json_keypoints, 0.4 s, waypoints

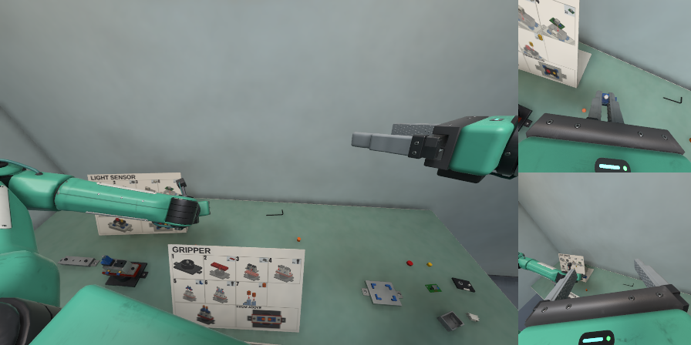R 437 -101 1506, 63 70 -32, 71 -69 -11, 110. L 486 367 1093, 56 29 -77, 45 -89 -1, 11. Base. Head 15 40. Camera 139 25 1637, 74 20 -64, 26 -96 0
{"right": {"points": [361.1, -185.7, 1544.6, 390.9, -56.2, 1513.5, 483.7, -146.1, 1499.4]}, "left": {"points": [418.7, 331.4, 1185.8, 493.2, 352.9, 1092.9, 479.2, 380.3, 1093.2]}, "base": [0.0, 0.0, 0.000], "head": [0.267, 0.690]}

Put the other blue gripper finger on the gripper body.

{"right": {"points": [359.8, -185.6, 1544.8, 389.7, -56.1, 1513.8, 482.4, -146.1, 1499.8]}, "left": {"points": [417.7, 331.8, 1185.8, 489.9, 357.8, 1093.0, 481.0, 375.7, 1093.2]}, "base": [-8.1, 31.8, 0.180]}
